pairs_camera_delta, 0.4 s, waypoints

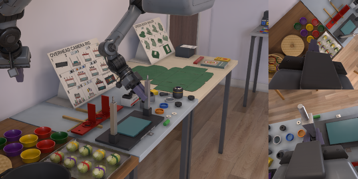R 52 32 1596, 65 75 -11, -50 31 -81, 19. L -373 -42 1128, -6 57 82, 99 -4 10, 0. Base. Camera 1480, 0 -93 -35

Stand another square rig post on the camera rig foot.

R: position x=+0 y=+0 z=-1 rotation rx=+0.0 ry=+0.0 rz=+0.0 grip=+17 | L: position x=+0 y=+0 z=+0 grip=+1 | base forward=+0 left=+0 turn_left=+0.0
